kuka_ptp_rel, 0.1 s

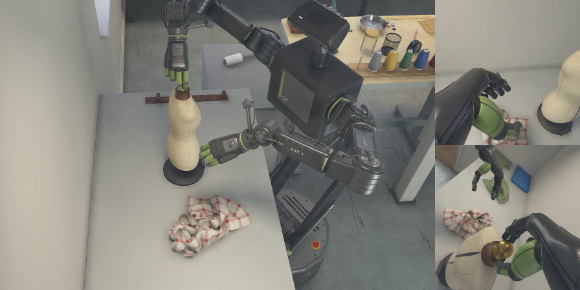R joints 132 56 -100 97 125 -74 -12, 442 -197 462, 1 1 -100, 55 84 1, 39, tips 15 20 125, 24 74 125, 6 74 126, -10 40 66, -22 39 60. L joints 114 46 -100 115 88 -45 73, 466 32 355, -11 -51 -85, -97 23 -1, 59, tips 15 -9 124, 21 -84 126, 4 -84 126, -13 -84 121, -28 -86 109. Torso joints 458. Base. Camera 1084 831 1509, -41 -52 -75, -82 58 4

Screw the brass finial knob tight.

R: PTP_REL {A1 0.14, A2 0.05, A3 -0.07, A4 0.18, A5 -0.24, A6 0.12, A7 0.58}
R: GRIP(17.6)
R: SET_thumb({thumb_x 0.0, thumb_y 5.9, thumb_z 0.0})
R: SET_index({index_x 0.0, index_y -6.0, index_z 0.0})
R: SET_middle({middle_x 0.0, middle_y -6.5, middle_z 0.0})
L: GRIP(59.6)
